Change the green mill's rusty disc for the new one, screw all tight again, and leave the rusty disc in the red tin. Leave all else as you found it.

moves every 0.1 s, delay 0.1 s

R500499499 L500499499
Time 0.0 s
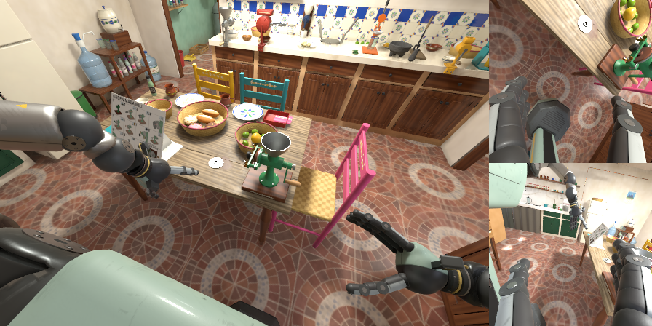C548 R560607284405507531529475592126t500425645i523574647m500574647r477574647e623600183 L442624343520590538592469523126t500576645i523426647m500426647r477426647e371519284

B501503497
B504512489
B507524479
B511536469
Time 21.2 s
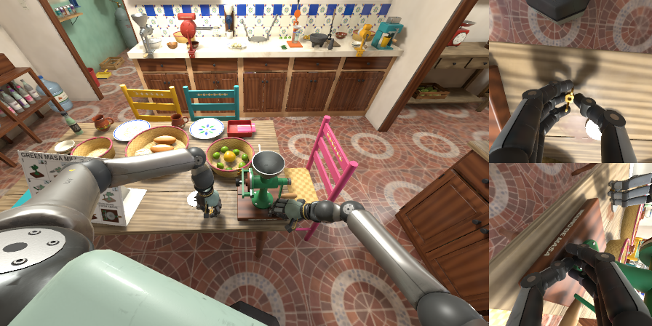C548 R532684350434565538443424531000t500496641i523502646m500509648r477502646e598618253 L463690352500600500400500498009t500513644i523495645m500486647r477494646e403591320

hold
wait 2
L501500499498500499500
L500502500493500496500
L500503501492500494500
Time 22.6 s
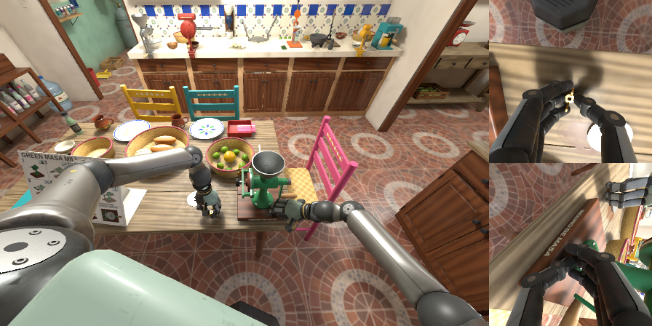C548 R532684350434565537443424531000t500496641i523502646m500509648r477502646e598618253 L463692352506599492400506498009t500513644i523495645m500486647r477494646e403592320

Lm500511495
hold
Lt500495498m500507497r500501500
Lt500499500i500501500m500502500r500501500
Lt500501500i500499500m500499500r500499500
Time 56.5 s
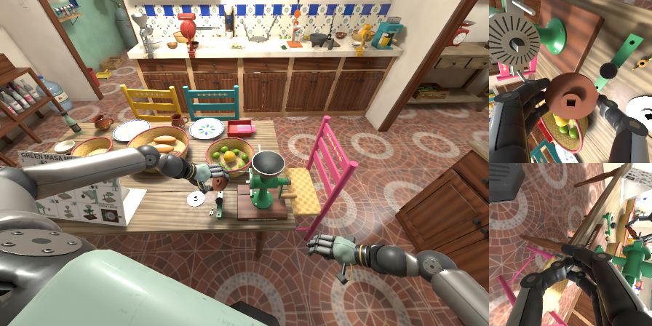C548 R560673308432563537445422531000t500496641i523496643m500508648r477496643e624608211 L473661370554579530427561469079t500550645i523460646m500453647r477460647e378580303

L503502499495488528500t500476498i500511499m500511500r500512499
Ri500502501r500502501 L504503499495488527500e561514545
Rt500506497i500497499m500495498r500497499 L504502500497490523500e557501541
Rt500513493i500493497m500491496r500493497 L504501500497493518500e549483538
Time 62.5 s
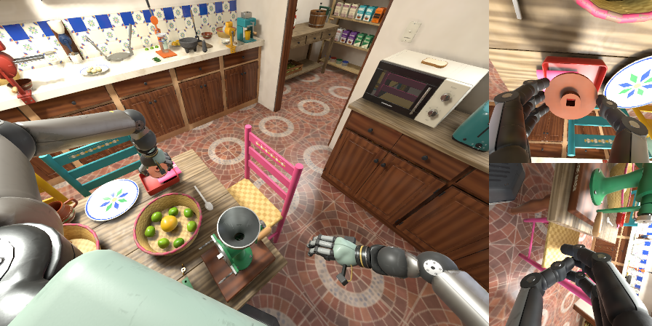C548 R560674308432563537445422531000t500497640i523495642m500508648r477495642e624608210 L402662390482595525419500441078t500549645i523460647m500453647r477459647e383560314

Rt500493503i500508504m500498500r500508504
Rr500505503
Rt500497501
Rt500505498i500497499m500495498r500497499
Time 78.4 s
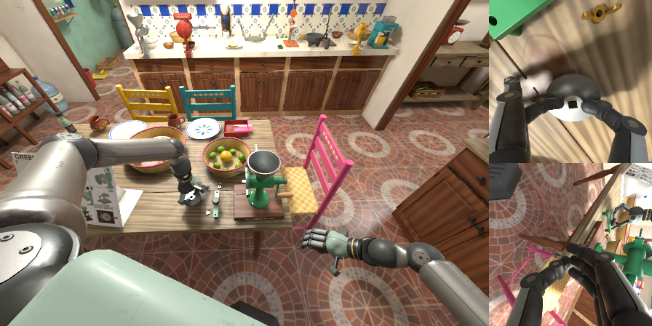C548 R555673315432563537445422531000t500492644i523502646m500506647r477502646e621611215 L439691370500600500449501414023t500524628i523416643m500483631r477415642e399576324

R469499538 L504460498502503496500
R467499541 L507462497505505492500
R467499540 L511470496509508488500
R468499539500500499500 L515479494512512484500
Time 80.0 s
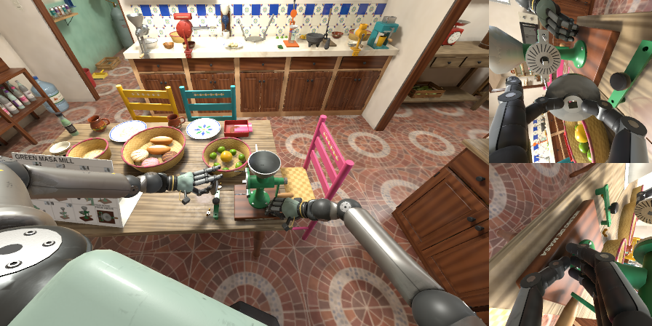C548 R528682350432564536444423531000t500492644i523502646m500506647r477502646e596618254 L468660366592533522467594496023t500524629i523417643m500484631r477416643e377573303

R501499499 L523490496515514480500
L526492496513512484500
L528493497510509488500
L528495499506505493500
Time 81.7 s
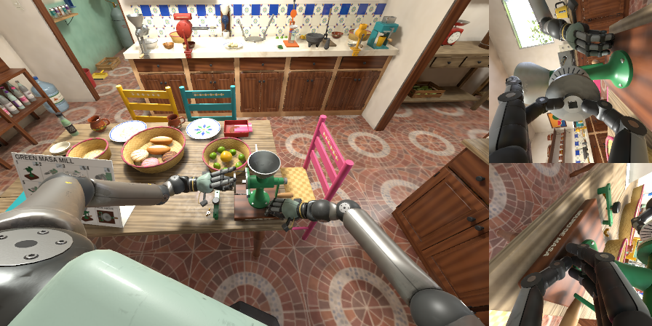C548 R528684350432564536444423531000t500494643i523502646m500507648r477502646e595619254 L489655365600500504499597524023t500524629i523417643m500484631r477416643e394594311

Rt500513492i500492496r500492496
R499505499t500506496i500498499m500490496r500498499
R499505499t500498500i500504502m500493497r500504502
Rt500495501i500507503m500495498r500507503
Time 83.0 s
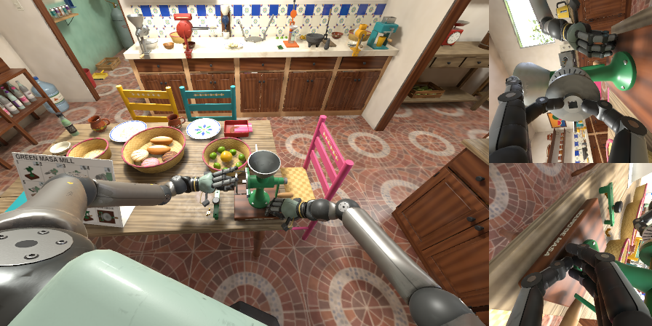C548 R529684351434565536443424531000t500495642i523502646m500509648r477502646e595618255 L491655365600499504500597523023t500524629i523417643m500484631r477416643e395595312

L507498499500500499500
Rm500496498 L507498499
L506498499
Rt500496501m500496499 L506498499
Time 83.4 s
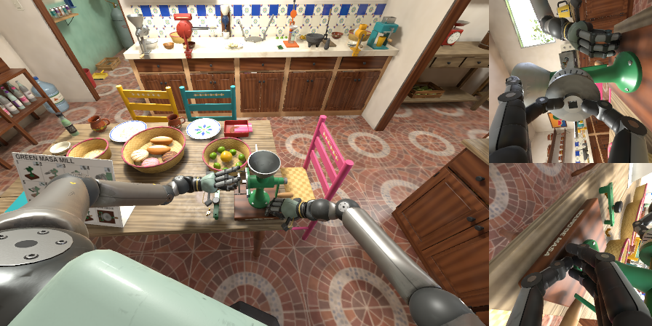C548 R529684351434565536443424531000t500495642i523502646m500509648r477502646e595618255 L494655365600498504501597523023t500524629i523417643m500484631r477416643e397596312

L506499499
Rm500496499 L506499499
L506498500
L506499500
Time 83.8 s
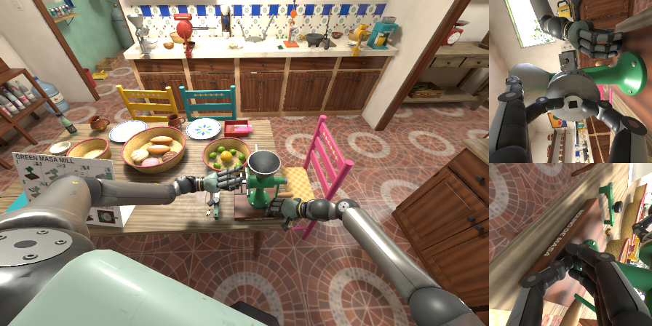C548 R528684351434565536443424531000t500495642i523502646m500509648r477502646e595618255 L496655365600498504501597523023t500524629i523417643m500484631r477416643e397596313

L507499499
L507499499
L506499500
L506499500
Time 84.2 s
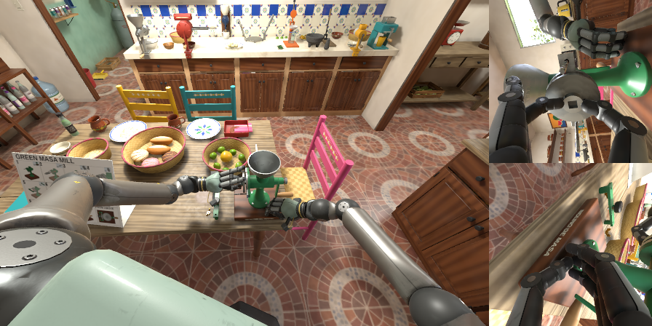C548 R528684351434565536443424531000t500495642i523502646m500509648r477502646e595618255 L498654365600498504501597523023t500524629i523417643m500484631r477416643e398596313

L505499499
L503499499
L501499499
hold
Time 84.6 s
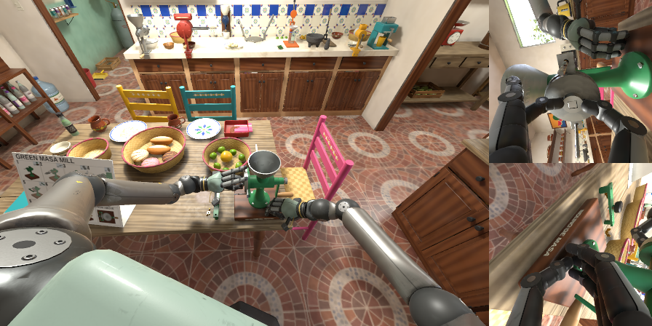C548 R529684351433565536443424531000t500495642i523502646m500509648r477502646e595618255 L500655365600498504501597523023t500524628i523417643m500483631r477416643e399597314

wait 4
Lt500488494i500497498m500520487r500497498
Lt500498499i500499500m500504498r500499500
Lt500501500m500500501
Lm500499500
Lt500501500
Li500501500m500499500r500501501
Lt500503500i500497498m500495500r500497498
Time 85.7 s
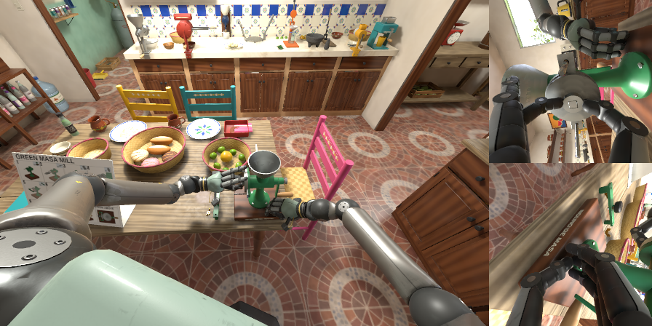C548 R529684351433565536443424531000t500495642i523502646m500509648r477502646e595618255 L500654365600498504501597523026t500526629i523416643m500482631r477415643e399597314

Lt500507500i500490493m500489499r500490494
Li500487491m500488499r500489492
Lt500506500i500488492m500489499r500491494
Lt500504501i500489492m500497500r500489491
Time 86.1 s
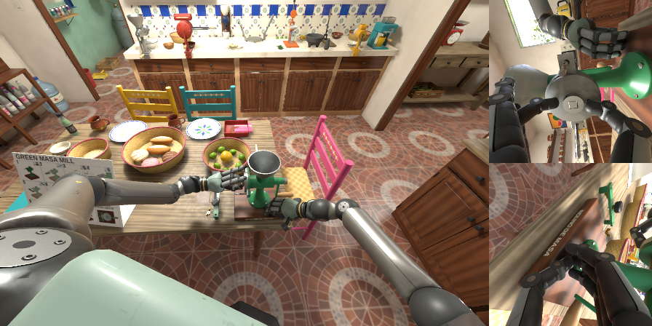C548 R529684351433565536443424531000t500495642i523502646m500509648r477502646e595618255 L500654365600498504501597523038t500530628i523409638m500474630r477410640e399596314

Lm500502501
Li500496496
Rt500497500 Lt500503502i500498498m500500501r500493494
Lt500497501m500501500
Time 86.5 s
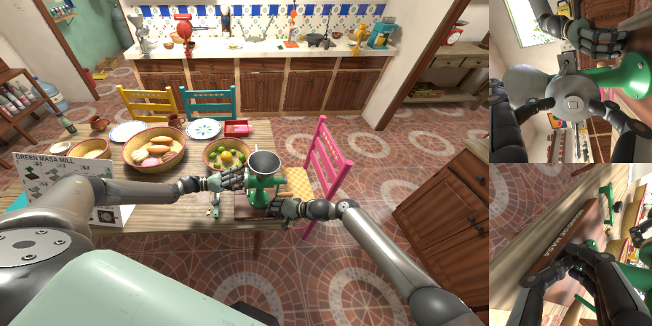C548 R529684351433565536443424531000t500495642i523502646m500509648r477502646e595618255 L500654365600498504501597523044t500534628i523400632m500472630r477404635e399596314

Rt500497501 Lt500495500
hold
Lr500497497
L499499499t500494498i500498498m500508497r500498498
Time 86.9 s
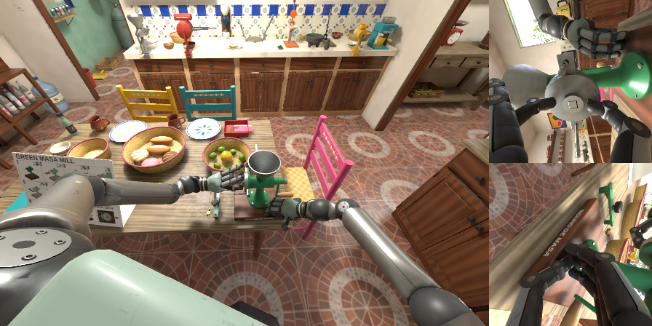C548 R529684351434565536443424531000t500495642i523502646m500508648r477502646e595618255 L500655365600498504501597523041t500531629i523401632m500472631r477400632e399596314

L492499499t500489496i500501501m500518492r500501501
L483500499t500499500i500496496m500499500r500496497
L472500498i500496496
L468500498t500505502i500496496r500497497
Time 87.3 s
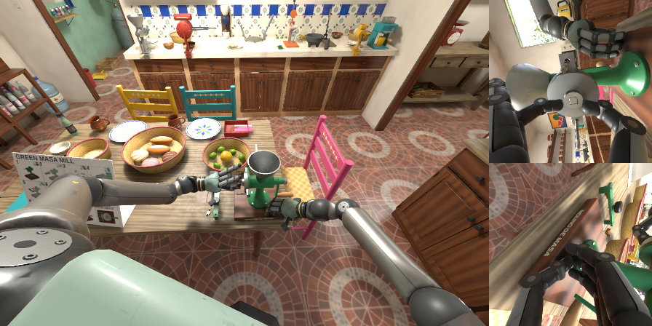C548 R528684351433565536443424531000t500495642i523502646m500509648r477502646e595618255 L496654365600498504501597523023t500524627i523401633m500483626r477401632e397596313

L472499499i500496496m500495502r500498498
L481499499i500496496r500498498
L492500499i500496496r500496497
L498500499
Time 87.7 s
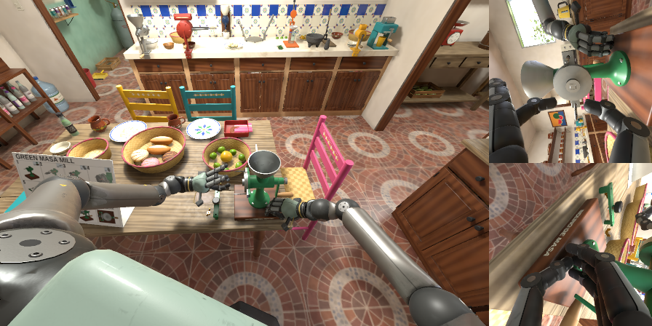C548 R529684351434565536443424531000t500495642i523502646m500509648r477502646e596618255 L484654365600498504501597523037t500528629i523401632m500473630r477400632e393595309

Lr500498498
hold
Li500496496
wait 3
Li500496496
L501500500
L501500501
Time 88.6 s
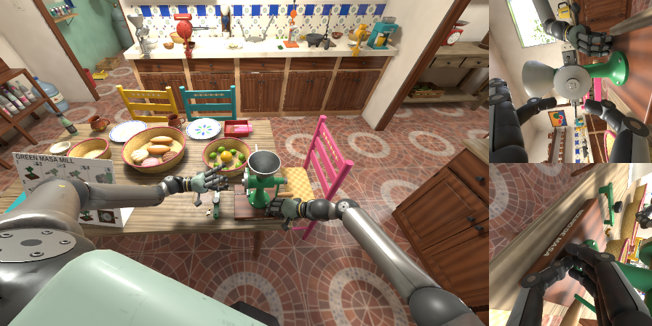C548 R529684351434565536443424531000t500495642i523502646m500509648r477502646e595618255 L483655364600498504501597523038t500529629i523402633m500473631r477397629e392595309

hold
Li500496496
L501499499
Li500498498
Lt500503505i500501500m500496504r500503503
Lt500515514i500507505m500484513r500511509
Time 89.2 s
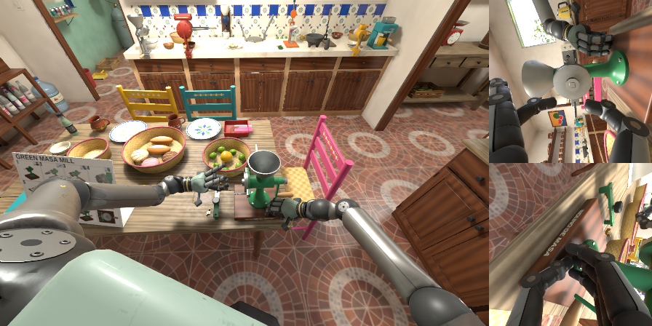C548 R529684351433565536443424531000t500495642i523502646m500509648r477502646e595618255 L483655365600498504501597523038t500529629i523403634m500473631r477397629e393595309

Lt500533517i500511507m500467516r500521514
Lt500539512i500515508m500464512r500524514
Lt500530505i500510505m500470504r500520510
Lt500520499r500511505
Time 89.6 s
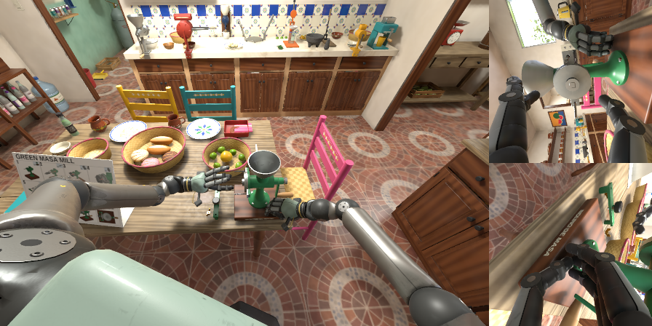C548 R529684351433565536443424531000t500495642i523502646m500509648r477502646e595618255 L483655365600498504501597523105t500561646i523420646m500438647r477418643e393595309

Lt500510498m500492499
hold
Lt500500499i500501498m500501500r500502500
L500500499499500503500t500494500i500504498m500506500r500505500
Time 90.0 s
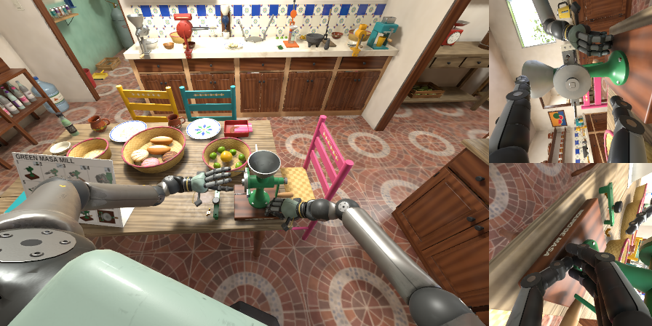C548 R529684351433565536443424531000t500495642i523502646m500509648r477502646e595618255 L483655365600498504501597523126t500574645i523427649m500426646r477426646e392595309

L498500499499499507500t500491500i500508498m500509500r500508500
L495501499498498514500t500489500i500508498m500510500r500510500
L493503498496498521500t500490500i500508499m500510500r500511500
L491504497495497527500t500492500i500509499m500511500r500511500
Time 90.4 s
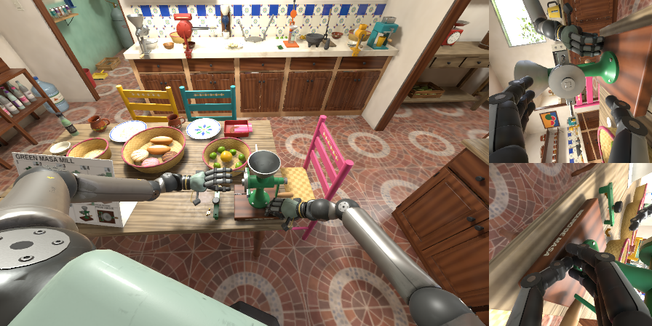C548 R529684351434565536443424531000t500495642i523502646m500509648r477502646e595618255 L482656365599512506487597520110t500565645i523436647m500437647r477436647e389588311

L490505496495497531500t500494500i500510500m500511500r500511500
L490505496495497532500t500495500i500511500m500512500r500511500
L491505496495497532500t500494500i500511500m500512500r500511500
L492506496494497532500t500493500i500512500m500512500r500512500e503479508
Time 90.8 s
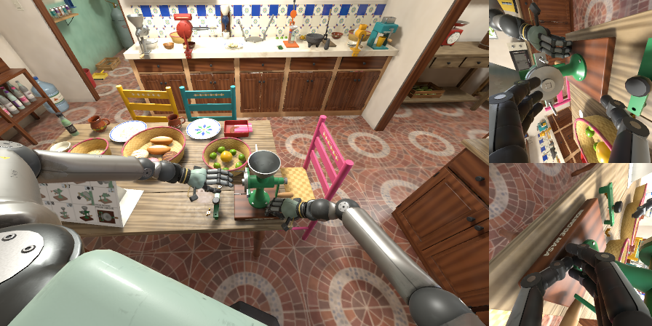C548 R529684351433565536443424531000t500495642i523502646m500509648r477502646e595618255 L478659364584554508446583512090t500558645i523448647m500450647r477449647e381569310

L492506497494497533500t500492500i500512500m500512500r500512500e513482518
L493506497494497532500t500491500i500512500m500512500r500512500
L493506498495497532500t500491500i500511500m500505500r500505500
L493506498495497532500t500490500i500505500m500505500r500505500
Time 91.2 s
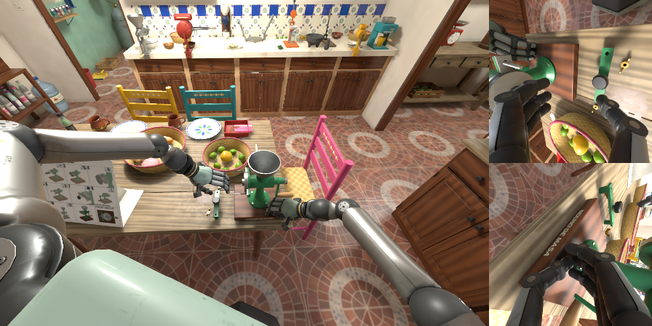C548 R529684351433565536443424531000t500495642i523502646m500509648r477502646e595618255 L473662362550586506413550503068t500550645i523461647m500464647r477462647e385562316

L494508498495496532500t500490500i500504500r500504500
L496512499495496527500t500490500
L498515499496497521500t500499500r500501500
L499516498498498514500t500489498i500507499m500507499r500507499
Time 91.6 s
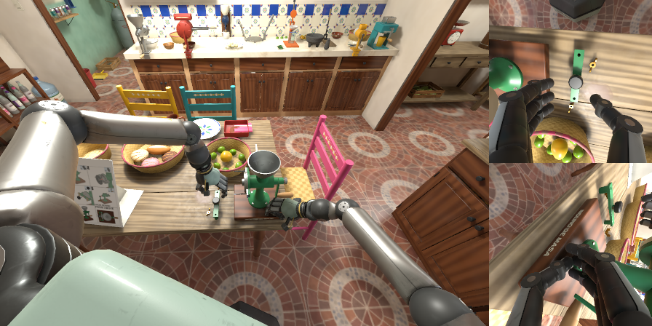C548 R528684351433565536443424531000t500495642i523502646m500509648r477502646e595618255 L469667361510599501401510497055t500540645i523466647m500467647r477466647e402559329

L500514498499499507500t500498500i500501500m500501500r500501500
L500509498t500498500i500501500r500501500
Lt500499500i500497500m500497500r500498500
L501500500i500498500
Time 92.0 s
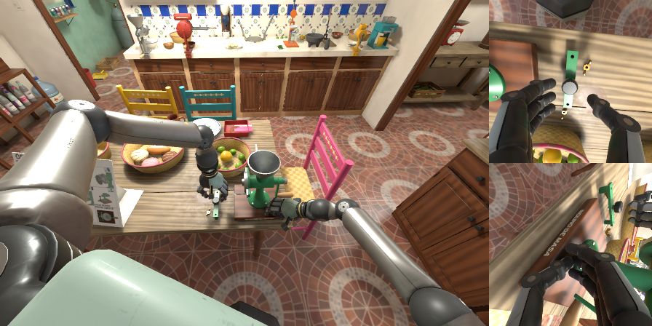C548 R528684351434565536443424531000t500495642i523502646m500509648r477502646e595618255 L468672361501600500400501495050t500536645i523469647m500469647r477468647e411561334

hold
Lr500499500
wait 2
L501502499500501501500
L501505499
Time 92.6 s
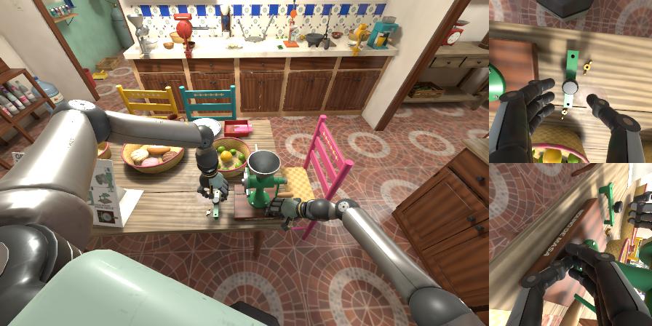C548 R528684351434565536443424531000t500495642i523502646m500509648r477502646e595618255 L468672361501600500400501495050t500535645i523467646m500467646r477467646e411562334

L502510499e506503502
L502514499501501500500e508504503
L501516499
L500516499
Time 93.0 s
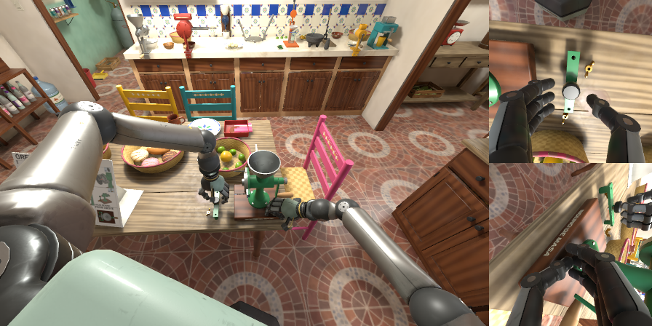C548 R528684351433565536443424531000t500495642i523502646m500509648r477502646e595618255 L469677361500600500400500497050t500535645i523467646m500467646r477467646e413563335

L500512499
L500507499t500498500i500502500m500501500r500501500
L500503499t500495500i500505500m500505500r500505500
Lt500492500i500508500m500508500r500508500
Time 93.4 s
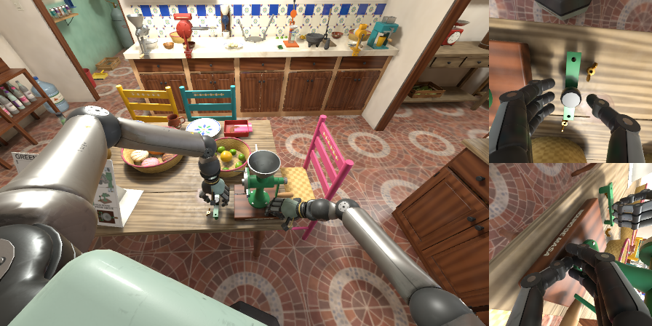C548 R528684351434565536443424531000t500495642i523502646m500509648r477502646e595618255 L469682360500600500400500497049t500534645i523468646m500467646r477467646e415566335

Lt500489500i500511500m500511500r500511500
Lt500488500i500512500m500512500r500512500
Lt500488500i500512500m500512500r500512500
Lt500497499i500500499m500501500r500500499
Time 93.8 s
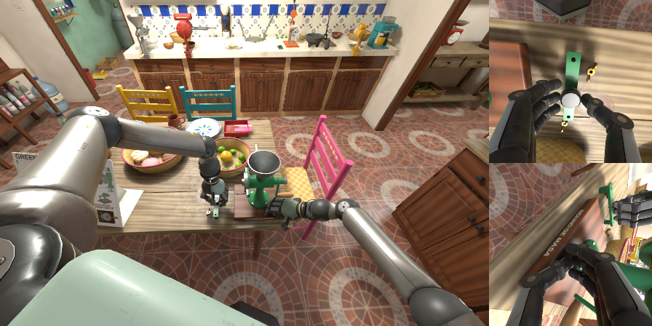C548 R528684351434565536443424531000t500495642i523502646m500509648r477502646e595618255 L469682361500600500400500497030t500525645i523479647m500477647r477479647e415566335

Lt500490496i500501499m500505498r500501499
Lt500483492i500503497m500510495r500503497
Lt500482492i500506497m500513495r500506497
L501499500t500482493i500508498m500518495r500508498
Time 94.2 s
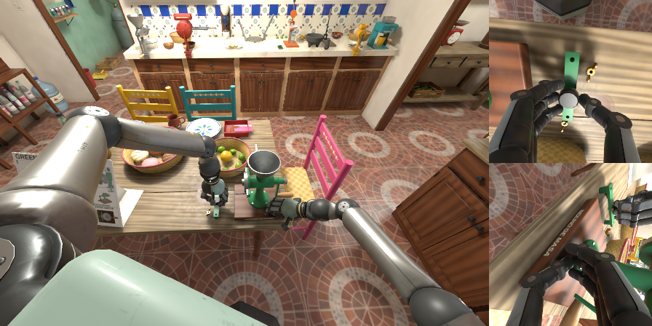C548 R528684351433565536443424531000t500495642i523502646m500509648r477502646e595618255 L469682361500600500400500497029t500520644i523483645m500474647r477483645e415566335

L501495500t500485495m500520494
L501491500m500523493
L500486500500500496500m500525492r500504499
L500484499500500491500t500485494i500502499
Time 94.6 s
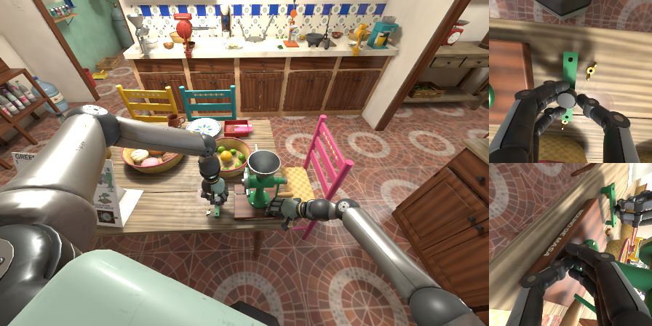C548 R528684351434565536443424531000t500495642i523502646m500509648r477502646e595618255 L469680361501600500400501497028t500518643i523489644m500472648r477488644e414565335

L498484500500500484500
L498486501500500477500
L497489501501500471500
L498491501501500468500
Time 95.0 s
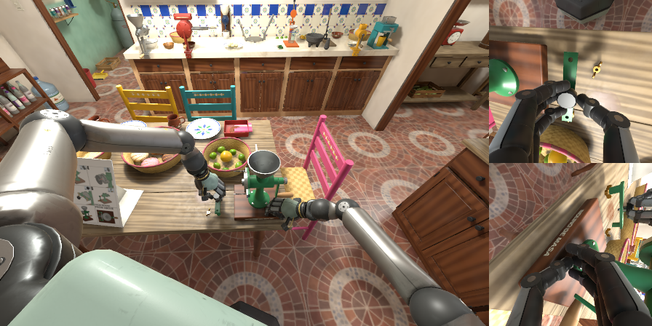C548 R528684351434565536443424531000t500495642i523502646m500509648r477502646e595618255 L469674361527596501404527497028t500518643i523490643m500473648r477489644e399563327

L498492502502500467500
L499492503502500467500
L499493503502500467500
L499493503502500467500
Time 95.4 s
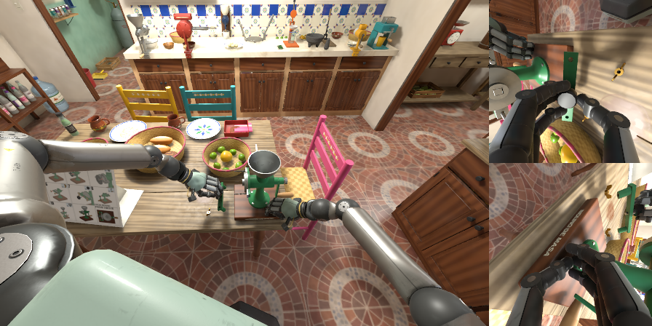C548 R529684351433565536443424531000t500495642i523502646m500509648r477502646e596618255 L469670362568573502427568498028t500518643i523491643m500473648r477489644e384567314

L499493502502500467500
L499493502502500467500
L500494501501500467500t500485494i500501500m500525491
L502494501501500468500e525560492
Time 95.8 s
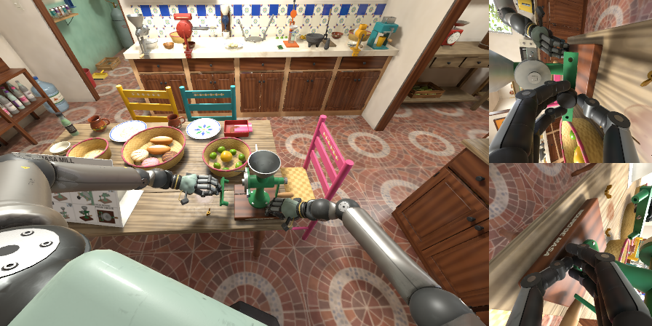C548 R529684351434565536443424531000t500495642i523502646m500509648r477502646e596618255 L469666364594533503467594499027t500518643i523491643m500473648r477489644e383577310

L505493499501500473500e527560487
L509492498501500478500
L510492499501499485500
L510492499501500492500
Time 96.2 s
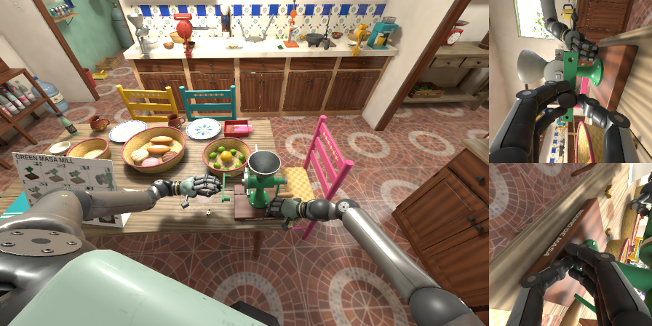C548 R529684351434565536443424531000t500495642i523502646m500509648r477502646e596618255 L471663364600498503502600500027t500519643i523491643m500473647r477489644e393600305

L507494500
L504497500500500498500
hold
hold
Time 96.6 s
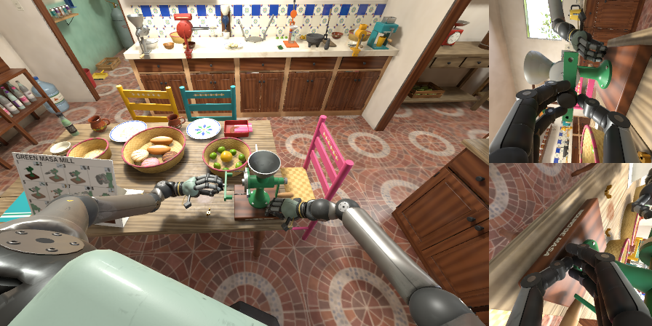C548 R529684351434565536443424531000t500495642i523502646m500509648r477502646e595618255 L473661365600493503507600501027t500519643i523491643m500473647r477489644e395605304

hold
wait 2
L501497499
L501495499t500485495i500501500m500526491
L502494499
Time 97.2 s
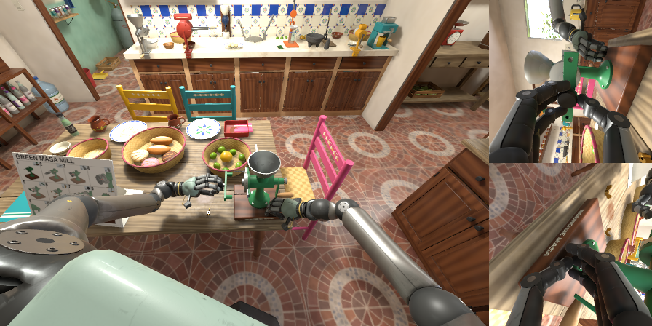C548 R529684351434565536443424531000t500495642i523502646m500509648r477502646e595618255 L473661365600493503507600501027t500519643i523491643m500473647r477489644e395605304

L502494500501500499500
L502493500
L502493499
L502493500501499499500
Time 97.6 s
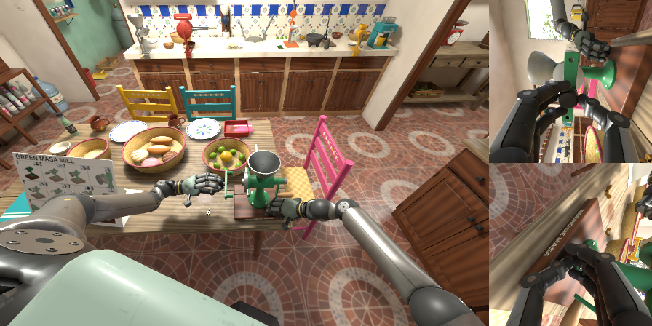C548 R529684351434565536443424531000t500495642i523502646m500509648r477502646e595618255 L473658365600492503508600502028t500520644i523492643m500474647r477490643e394603304

L501494500
L502495499500500499500
L504496499
L506498499
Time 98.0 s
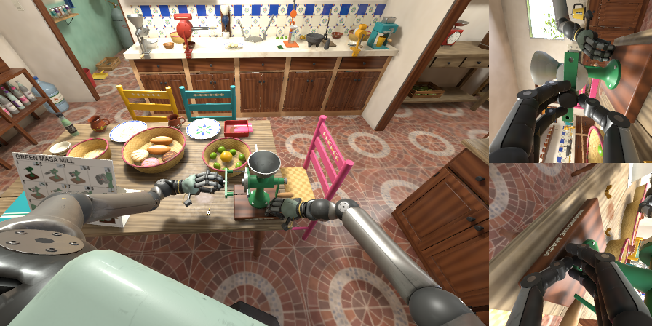C548 R529684351434565536443424531000t500495642i523502646m500509648r477502646e595618255 L474657365600491504509600502028t500520644i523492643m500474647r477490643e393602304

L507499500
L506499500
hold
L501499499
